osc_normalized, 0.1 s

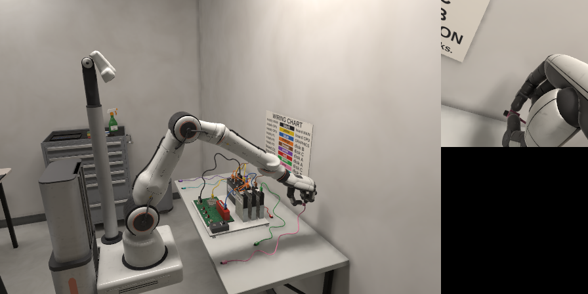R 791 11 183, 24 0 -97, 94 -26 23, 0, tips 23 50 155, 26 79 158, 9 64 89, -14 61 80, -31 60 72. Base. Camera 33 -931 814, 33 90 -29, 94 -34 -1

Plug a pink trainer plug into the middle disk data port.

[-0.014, 0.022, 0.038, -0.084, -0.021, 0.124, 1.00, 0.000, 0.000, 0.000, 0.000, 0.000, 0.000, 0.000, 0.000, 0.000, 0.000, 0.000, 0.000, 0.000, 0.000, 0.000, 0.000, 0.000, 0.000]
